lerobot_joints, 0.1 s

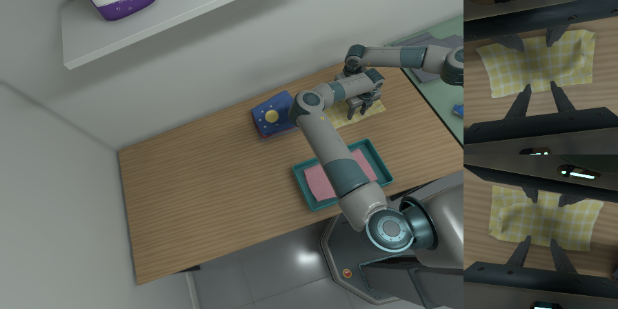R joints 82 4 -101 55 -86 79 47, 708 -4 36, -8 -1 -100, -7 100 0, 52. L joints 88 11 -110 88 89 -69 81, 600 -8 35, -1 0 -100, 6 -100 0, 52. Torso joints 725. Base. Camera 74 494 1207, 40 9 -91, -24 -95 -20
{"right_j1.pos": 82.4, "right_j2.pos": 4.2, "right_j3.pos": -100.8, "right_j4.pos": 55.0, "right_j5.pos": -86.4, "right_j6.pos": 79.5, "right_j7.pos": 47.1, "right_grip.pos": 41, "left_j1.pos": 88.3, "left_j2.pos": 11.1, "left_j3.pos": -110.3, "left_j4.pos": 87.9, "left_j5.pos": 89.3, "left_j6.pos": -69.3, "left_j7.pos": 80.6, "left_grip.pos": 41, "t1.pos": 725.5, "forward.pos": 0.0, "left.pos": 0.0, "turn_left.pos": 0.0}

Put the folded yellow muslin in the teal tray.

{"right_j1.pos": 82.3, "right_j2.pos": 4.2, "right_j3.pos": -100.8, "right_j4.pos": 55.2, "right_j5.pos": -86.5, "right_j6.pos": 79.3, "right_j7.pos": 47.2, "right_grip.pos": 41, "left_j1.pos": 88.2, "left_j2.pos": 10.9, "left_j3.pos": -110.4, "left_j4.pos": 87.9, "left_j5.pos": 88.8, "left_j6.pos": -69.0, "left_j7.pos": 81.0, "left_grip.pos": 41, "t1.pos": 725.4, "forward.pos": 0.1, "left.pos": -0.1, "turn_left.pos": 0.0}
